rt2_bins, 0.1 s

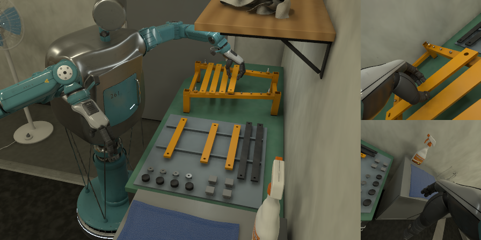R 401 -340 263, 0 0 -100, 98 -21 0, 96, tips 15 -12 123, 21 106 124, 4 106 125. L 424 514 132, 2 -3 -100, -93 -38 -1, 23, tips 15 -27 124, 24 -65 125, 7 -65 125. Base. Camera 1017 -815 852, -47 68 -57, 82 57 -1

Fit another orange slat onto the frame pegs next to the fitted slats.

0 128 128 128 128 128 128 0 128 128 128 128 128 128 128 128 128 128 128 126 128 128 128 233 128 128 128 128 128 128 128 128 128 128 128 128
